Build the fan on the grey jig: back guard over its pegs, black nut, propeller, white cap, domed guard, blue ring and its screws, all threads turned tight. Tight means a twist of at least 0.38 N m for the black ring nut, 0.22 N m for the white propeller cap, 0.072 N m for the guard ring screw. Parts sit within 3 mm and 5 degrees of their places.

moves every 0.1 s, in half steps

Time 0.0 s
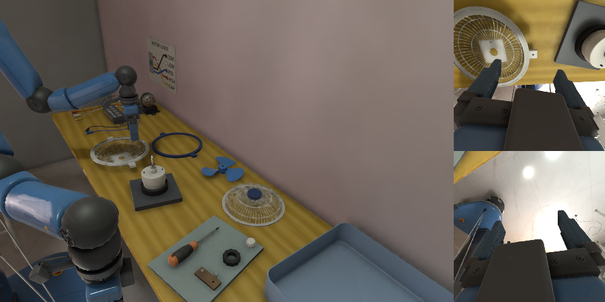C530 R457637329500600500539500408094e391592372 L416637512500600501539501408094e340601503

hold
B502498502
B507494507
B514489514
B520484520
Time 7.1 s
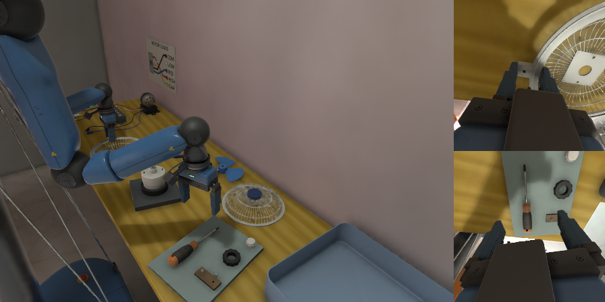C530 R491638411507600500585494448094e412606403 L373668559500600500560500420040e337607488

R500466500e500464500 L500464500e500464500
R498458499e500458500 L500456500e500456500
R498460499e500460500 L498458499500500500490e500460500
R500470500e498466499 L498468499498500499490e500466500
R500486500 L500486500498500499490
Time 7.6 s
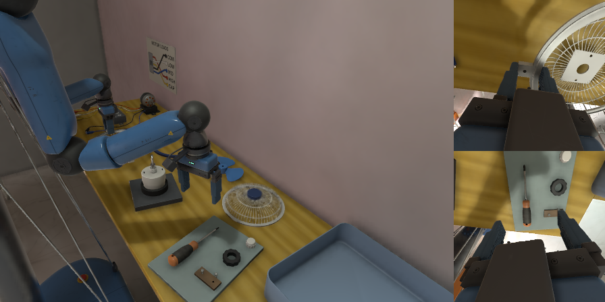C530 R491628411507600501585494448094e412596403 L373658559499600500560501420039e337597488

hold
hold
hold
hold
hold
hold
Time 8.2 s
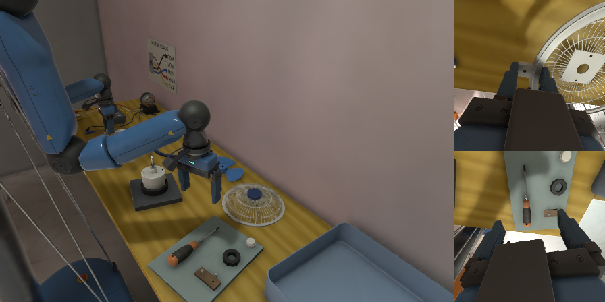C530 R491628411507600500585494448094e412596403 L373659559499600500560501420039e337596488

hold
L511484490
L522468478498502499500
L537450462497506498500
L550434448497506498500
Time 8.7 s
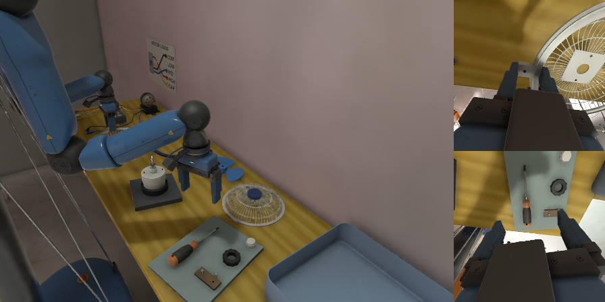C530 R491628411507600500585494448094e412596403 L378652555500600500558500418039e336596486

L558422442497506498500
L562418439498508496500
L562416439500508493500
L563418435501508491500
L566430430503508488500
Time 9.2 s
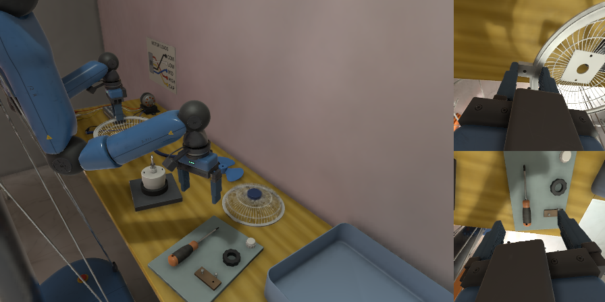C530 R491628411507600500585494448094e412596403 L395630538504600501552499415039e336596487

L571444424505508484500
L577464418501510487500
L584484415495512492500
L588498415492512498500
L587502422491510499500
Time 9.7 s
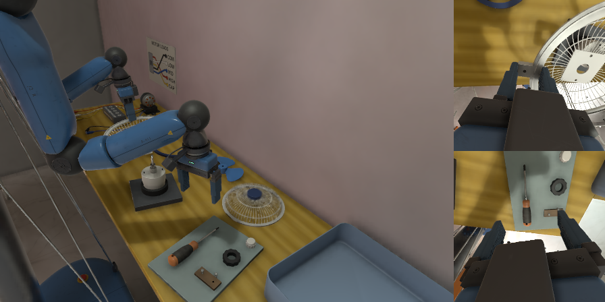C530 R491628410507600500585494448094e412596403 L416622516512599502544496410039e341596490

L574508435492508502500
L556516450491506506500
L536528471494504510500
L520536486496502511500
L508538495496502507500
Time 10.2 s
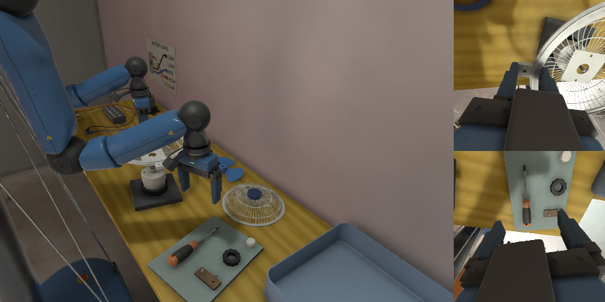C530 R491628411507600500585494448094e412596403 L430628504503600496540495408039e354595492

L503534499
L500520500
L500506500
hold
hold
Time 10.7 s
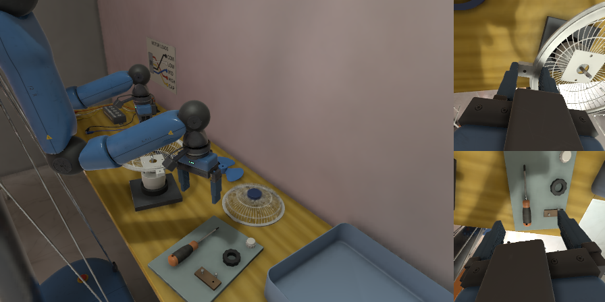C530 R491628411507600500585494448094e412596403 L430634504502600496539495408039e353595492

L498510496
L497522493
L496530495
L497534498
L500530500
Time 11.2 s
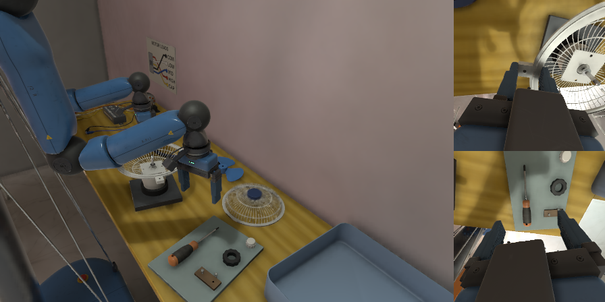C530 R491628411507600500585494448094e412596403 L430641503502600496539495408039e351595491

L500524500
L500514500
hold
hold
L500500500500500500516
hold
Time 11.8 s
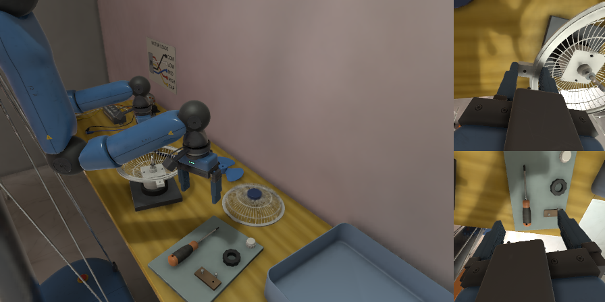C530 R491628411507600500585494448094e412596403 L430644503502600496539495408039e351595491

hold
hold
hold
hold
R510512495500494500472 L496482502
R521530489499486502500 L490466508502500501500
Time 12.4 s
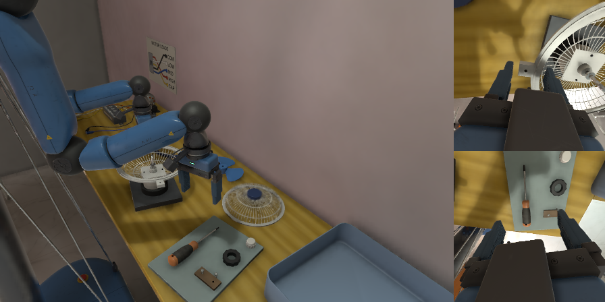C530 R492629410507600501586494449094e412596403 L430642504502600495539495408055e351595491

R536550479500476504500 L478464522502502501500
R550568472500470504500 L464468537503504499500
R559580468498464503500 L444474558505508499500
R560584466498462503500 L427478575508510498500
R557580467498464503500 L417478583507510497500
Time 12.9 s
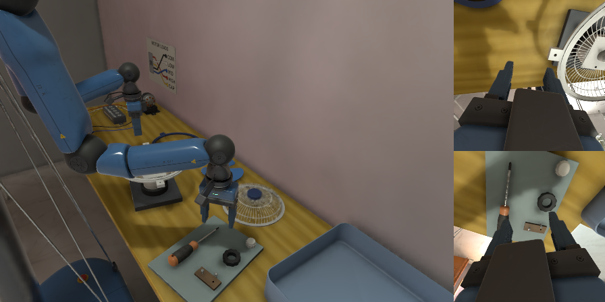C530 R506649403502600501597499477066e425594402 L417634516504600499534498406055e343596490

R551570470498468503500 L416476585507510497500
R538552476499476502500 L419478580507510500500
R525532485500484500500 L429482572507508500500
R513516494498492499500 L446486554507506500500
L465490535504504500500
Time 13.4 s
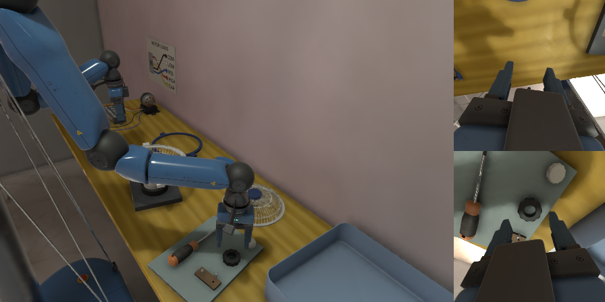C530 R515662397499600500600501497066e436590400 L397628536506600504526502404055e335596486

L482496517
hold
L500500500502500501500
hold
R500502500
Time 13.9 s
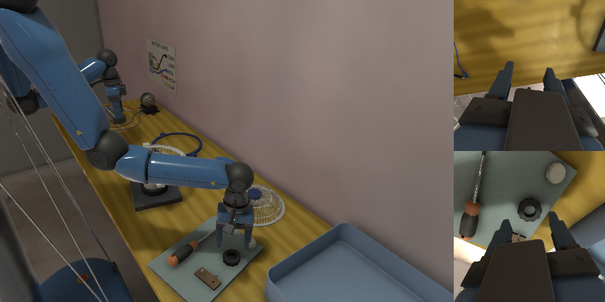C530 R515661398500600500600500497066e436590400 L395628538506600505526504403055e335596486

R498514499
R499530497
R501542498
R501546498
R500538500
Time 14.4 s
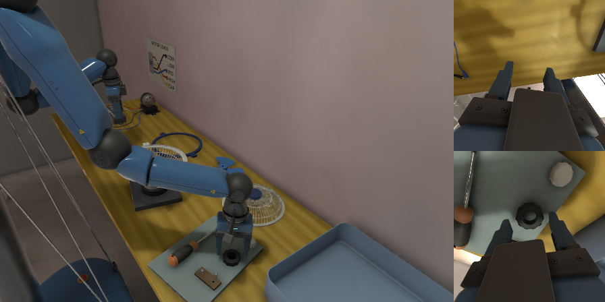C530 R515670397500600500600500497066e439589400 L395628538506600505526504403055e335596486

R500526500
R500512500
hold
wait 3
R500500500500500500478
hold
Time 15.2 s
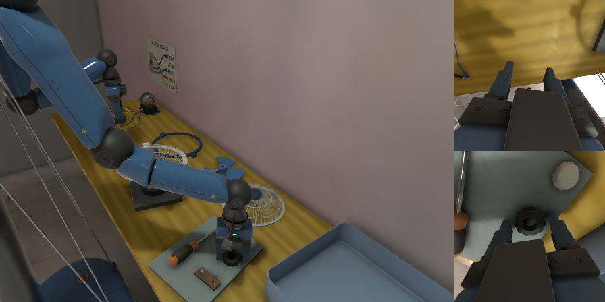C530 R515674397500600500600500497066e440588400 L395628538506600505526504403055e335596486

R500498500
hold
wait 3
R500500500500500500494
hold
hold
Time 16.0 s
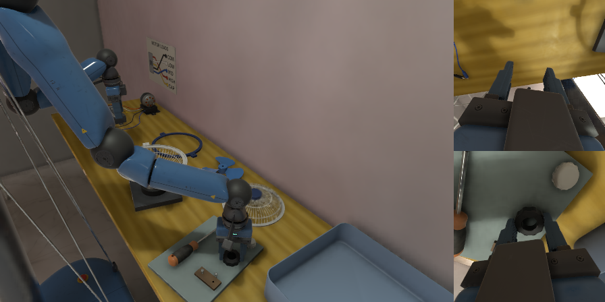C530 R515674397500600500600500497049e440588400 L395628538506600505526504403055e335596486

R496480502500498500500
R492462509500492500500
R476452525500478500500
R457448544500460500500
R440444564500444500500
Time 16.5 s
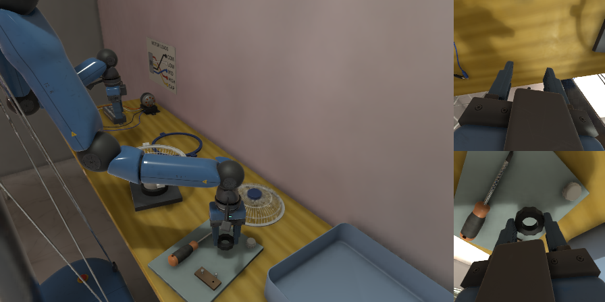C530 R508662404500600500598500519049e431592402 L395628538505600505526504403055e335596486

R429442576502432501500
R423442582501428503500
R424442580501428503500
R430446574502432501500
R436452567502438501500
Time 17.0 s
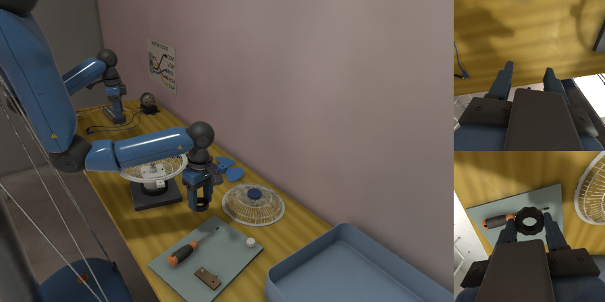C530 R488646426500600500566500575049e412596404 L395628538505600505526504403055e335596486

R451464550500454500500
R467476536500468500500
R470480534501470503500
R466476538501466503500
R455470548500458500500
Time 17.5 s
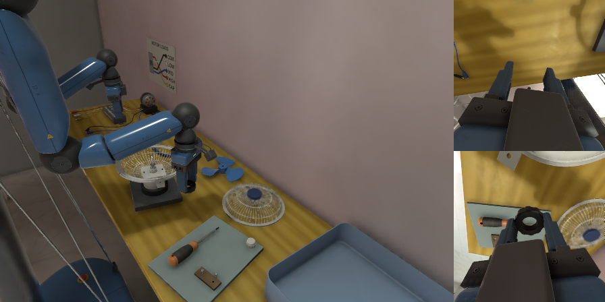C530 R477639437500600500535500594048e407596404 L395628538505600505526504403055e335596486

R449470553500452500500
R460478543502462501500
R470488531502472501500
R465492535502468501500
R458490547500458500500
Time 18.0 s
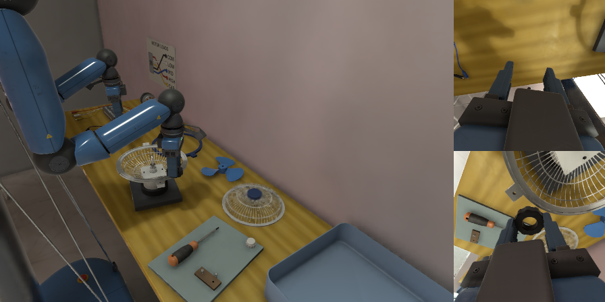C530 R466634449500600500499500600048e404596403 L395628538505600505526504403055e335596486

R456488550500456500500
R456488546502458501500
R463490538502466501500
R469492533500472500500
R461492542500462500500
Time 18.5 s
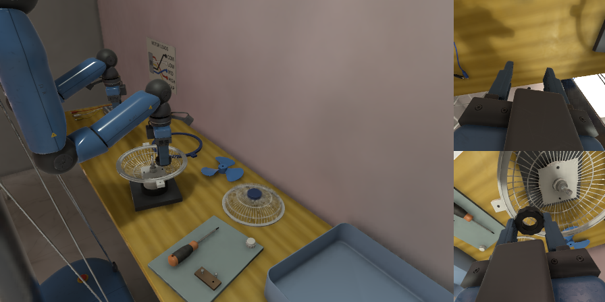C530 R455631460501600500464500593048e403596404 L395628538506600505526504403055e335596486

R452490553502452501500
R455492548502458501500
R464498537502468501500
R471504532500472500500
R475512527499476502500
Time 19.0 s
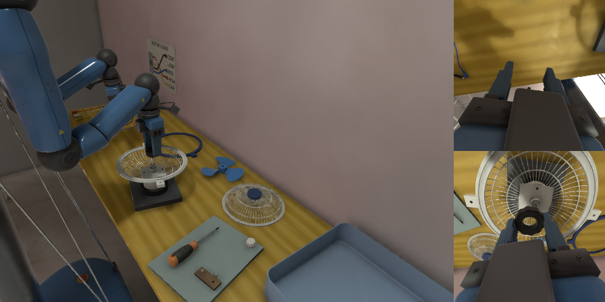C530 R444631472500600500433500575048e404596406 L395628538506600505526504403055e335596486

R482530517499482502500
R491546511500490500500
R495546504
R497538501
R500522500
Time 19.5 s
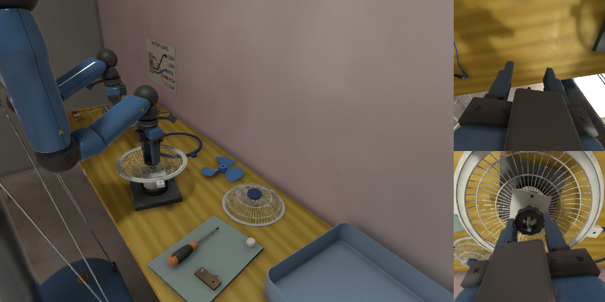C530 R442642474500600500429500570048e404596405 L395628538506600505526504403055e335596486

hold
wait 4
R498498499
hold
hold
hold
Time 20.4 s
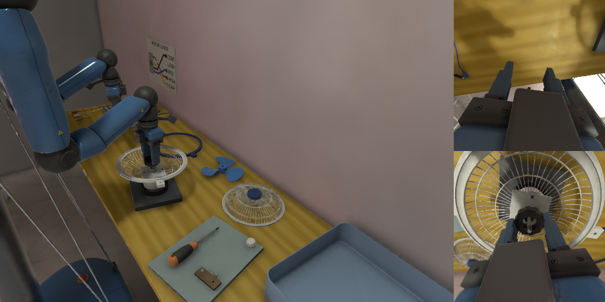C530 R442642474500600500429500570048e403596405 L395628538506600505526504403055e335596486

R500516500
R500532500
R501536498
R501530498
R500518500
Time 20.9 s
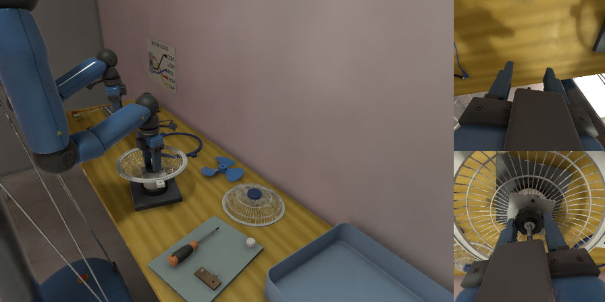C530 R443649474500600500429500570048e403596404 L395628538505600505526504403055e335596486

R497508498
hold
hold
R497504498499546502500
R497504498499592502500
R497504498499606502500
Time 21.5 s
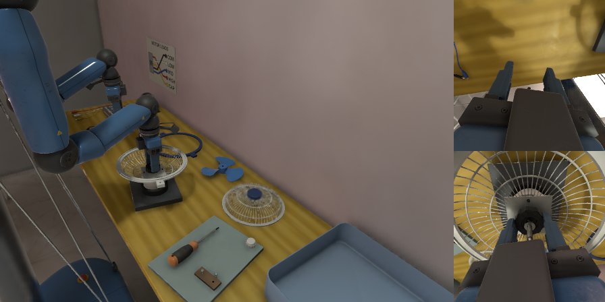C530 R443649474500600500457500590048e403596404 L395628538506600505526504403055e335596486

R496504500499608502500
R496504500499610502500
R496504500500610500500
R497504501500608500500
R497504501502608501500
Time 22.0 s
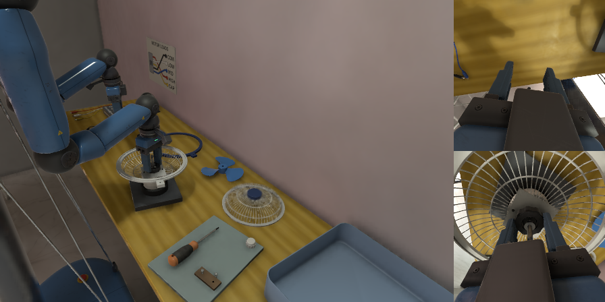C530 R443649474500600500555500583048e403596405 L395628538505600505526504403055e335596486

R497504501502610501500
R497504501502610501500
R498504499502608501500
R498504499500608500500
R500504500500610500500
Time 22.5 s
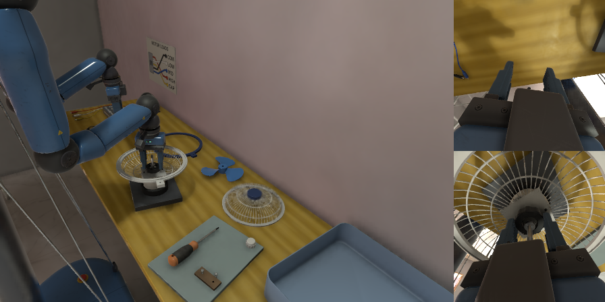C530 R443649474500600499600500495048e403596405 L395628538506600505526504403055e335596486

R500504500500610500500
R500504500500608500500
R500504500500608500500
R498504499500610500500
R499504497501610498500
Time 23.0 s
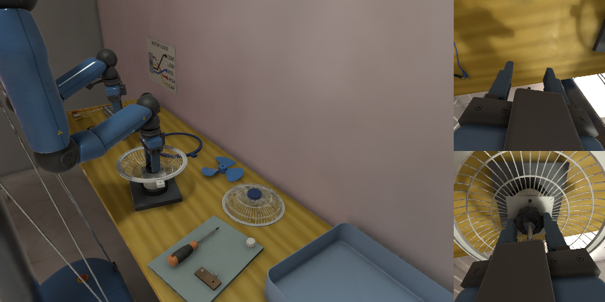C530 R443650474500600500546500411048e403596405 L395628538506600505526504403055e335596486

R499504497500608500500
R499504497500610500500
R499504497500610500500
R499504497500608500500
R499504497498608499500
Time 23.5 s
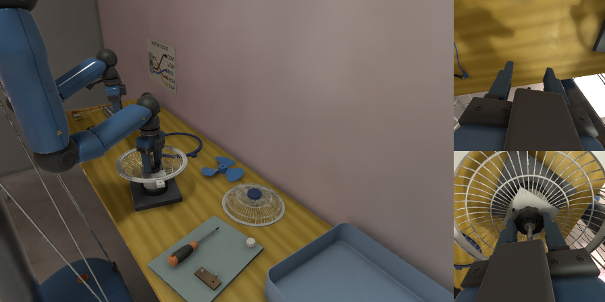C530 R443650474500600500447500415048e403596405 L395628538506600505526504403055e335596486

R498504496498610499500
R498504496500610500500
R498504496500608500500
R498504496498608499500
R497504498499602502500
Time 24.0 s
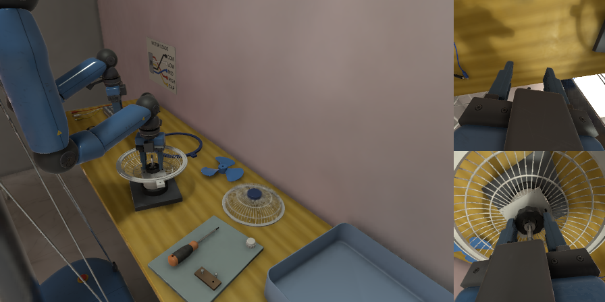C530 R443650474500600500400500503048e403596404 L395628538506600505526504403055e335596486

R497504498500564500500
hold
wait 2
R500500500
hold
hold
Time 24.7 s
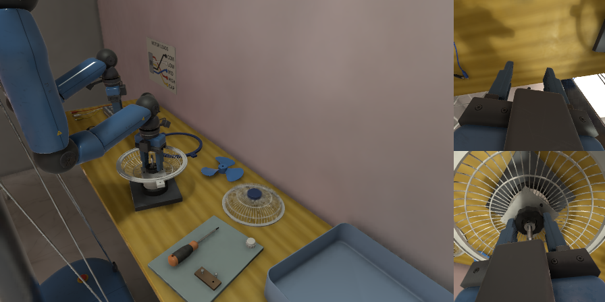C530 R443650474500600500405500530048e403596404 L395628538506600505526504403055e335596486

hold
R500500500500500500510
R500500500500500500509
hold
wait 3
R498500499500484500500
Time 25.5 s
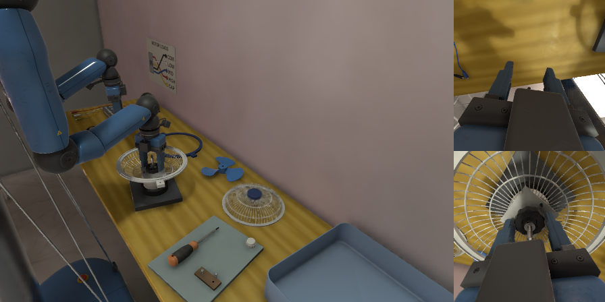C530 R443650474500600500405500530057e403596404 L395628538506600505526504403055e335596486

R497502498500442500500
R497502498500406500500
R498500499500392500500
R500500500500392500500
R500500500500392500500
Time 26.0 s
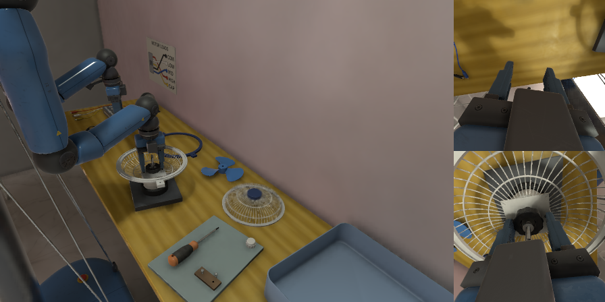C530 R442650474500600500413500450057e403596404 L395628538506600505526504403055e335596486

R502500501500392500500
R502500501500392500500
R500500500500392500500
R500498500500392500500
R500498500500392500500
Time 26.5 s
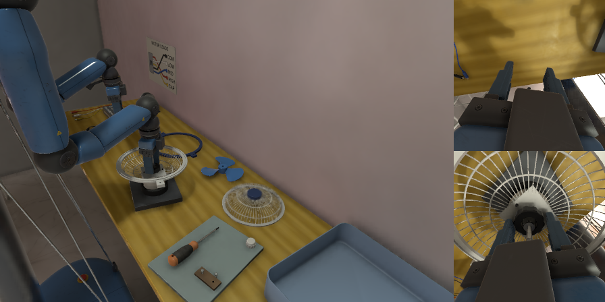C530 R442650474500600500499500400057e403596404 L395628538506600505526504403055e335596486

R500500500500392500500
R498500499500390500500
R499500502500390500500
R499500502500392500500
R500500500500392500500
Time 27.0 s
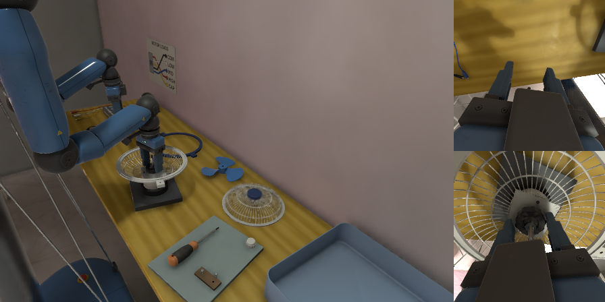C530 R442650474499600500586501450057e403596405 L395628538506600505526504403055e335596486

R498500499500392500500
R498500499500392500500
R498500499500392500500
R501500498501392498500
R501500498501392498500
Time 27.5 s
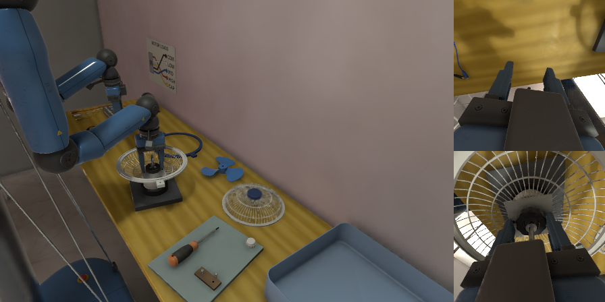C530 R442650474500600500587500549057e403596404 L395628538506600505526504403055e335596486

R500498500500392500500
R500498500500390500500
R500500500500392500500
R500500500500392500500
R500500500500392500500
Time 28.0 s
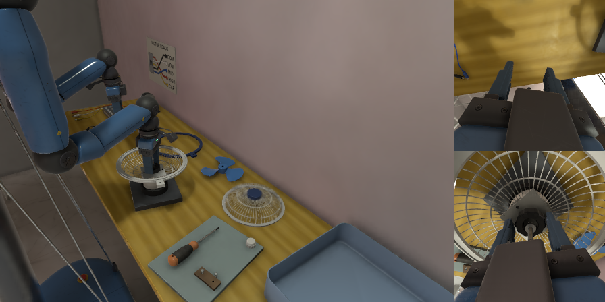C530 R442650474500600500501500600057e403596404 L395628538506600505526504403055e335596486

R500500500500392500500
R500500500500390500500
R500498500500408500500
R500498500500452500500
R500500500
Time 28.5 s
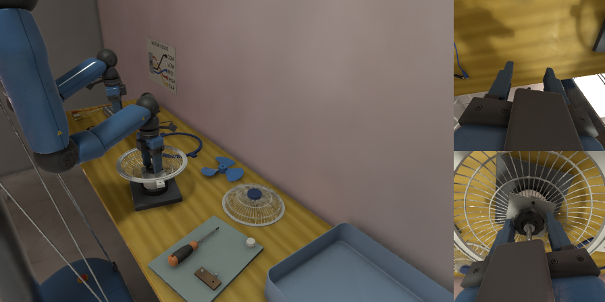C530 R442650474500600500426500567057e403596405 L395628538506600505526504403055e335596486

hold
hold
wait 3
R501500498
hold
hold
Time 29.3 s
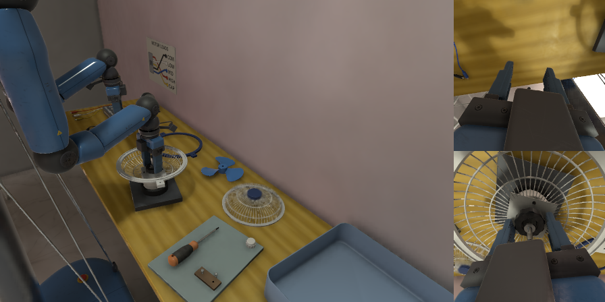C530 R442650474500600500426500567057e403596404 L395628538506600505526504403055e335596486

R500500500500500500488
hold
hold
hold
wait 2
R500498500500502500500
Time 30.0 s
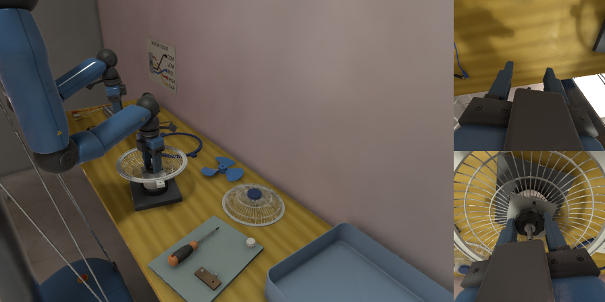C530 R442650474500600500426500567048e403596404 L395628538506600505526504403055e335596486

R500498500500536500495
R500498500500582500500
R500498500500604500500
R500498500500608500500
R500498500500608500500
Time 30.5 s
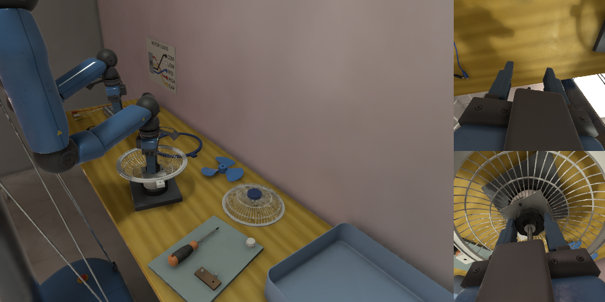C530 R442650474500600500499500600048e403596404 L395628538506600505526504403055e335596486

R500498500500608500500
R501498498500608500500
R499498497500610500500
R499498497498610499500
R499498497498608499500
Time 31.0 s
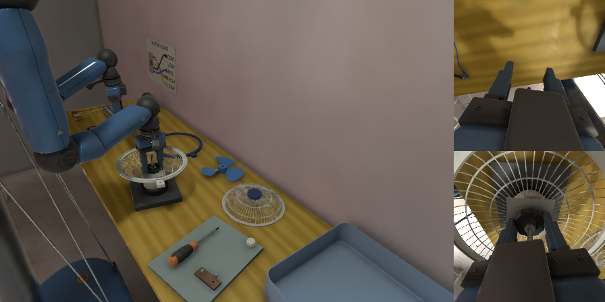C530 R442651474500600500586500551048e403596405 L395628539505600505526504403055e335596486

R499498497500608500500
R498498496500608500500
R498498496500610500500
R498498496500610500500
R498498496500608500500
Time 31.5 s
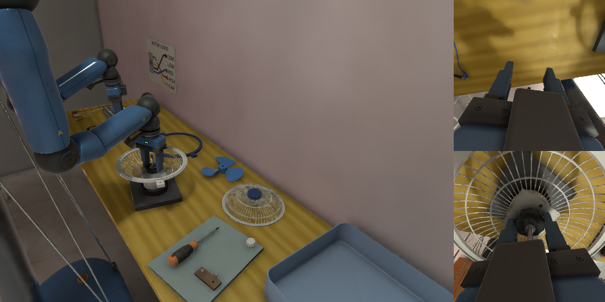C530 R443651474500600500587500450048e403596404 L395628539505600505526504403055e335596486

R496498495500608500500 L498498499
R496498495499608502500
R495498497499608502500
R495498497499608502500
R495498497499608502500
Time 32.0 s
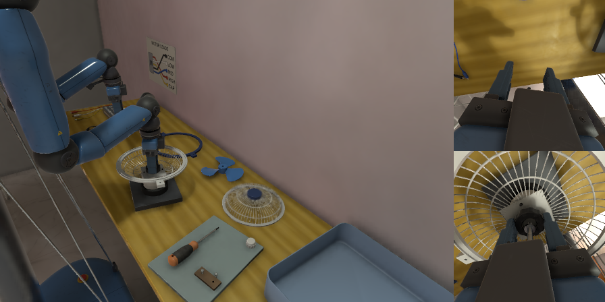C530 R443651474500600500501500400048e403596404 L395628538505600505526504403055e335596486

R495498497499608502500
R494498499499608502500
R494498499500608500500
R496498500500608500500
R496498500499610502500
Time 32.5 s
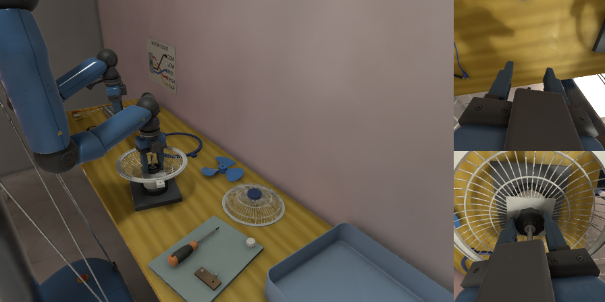C530 R443651474500600500414500449048e403596404 L395628538505600505526504403055e335596486

R496498500502610501500
R496498500500608500500
R497498501500604500500
R497498501502570501500
R497498501500528500500
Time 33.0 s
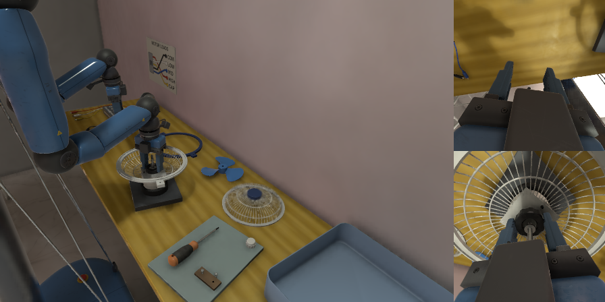C530 R443651474500600500405500530048e403596404 L395628538505600505526504403055e335596486

hold
hold
R497498501500498500510
R497498501500498500508
hold
hold
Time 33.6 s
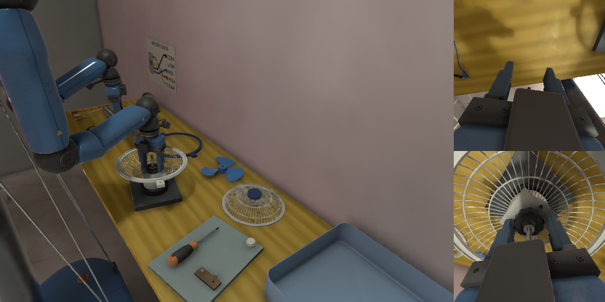C530 R442651474500600500405500531056e403596404 L395628538506600505526504403055e335596486

R500500500500498500500
R500500500500462500500
R500500500500418500500
R501500498500398500500
R501498498500392500500
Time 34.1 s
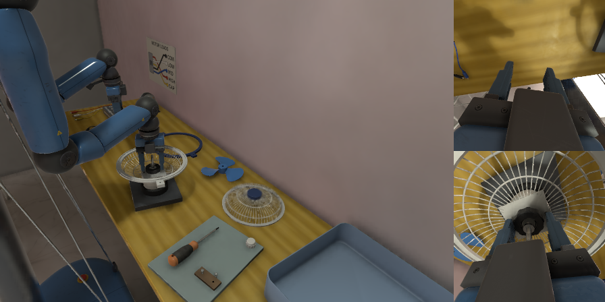C530 R442651474500600500405500470056e403596404 L395628538505600505526504403055e335596486

R500498500500392500500
R500500500499392502500
R500500500499392502500
R500500500500392500500
R500500500500390500500
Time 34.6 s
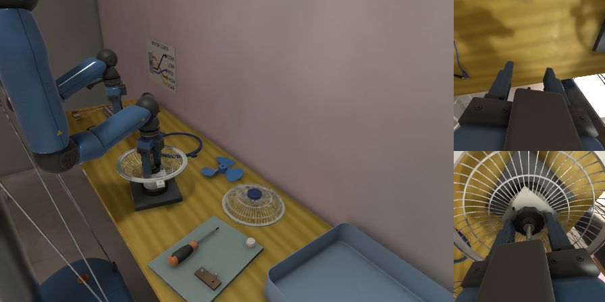C530 R442651474500600500479500402056e403596404 L395628538506600505526504403055e335596486

R500500500500392500500
R500498500500392500500
R498498499500392500500
R500500500500392500500
R500500500500392500500
